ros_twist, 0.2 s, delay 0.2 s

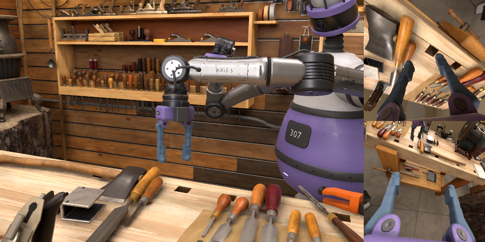R 410 -217 227, 66 55 -51, 68 -72 11, 100. L 676 145 87, 9 14 -99, -99 -4 -10, 50. Camera 970 898 373, -38 -90 -24, -92 39 0

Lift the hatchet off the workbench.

right_twist: {linear: {x: 0.000, y: 0.000, z: 0.000}, angular: {x: 0.00, y: 0.00, z: 0.00}}
right_gripper: {position: 0.100}
left_twist: {linear: {x: 0.049, y: 0.057, z: -0.008}, angular: {x: 0.45, y: -0.12, z: -0.55}}
left_gripper: {position: 0.050}
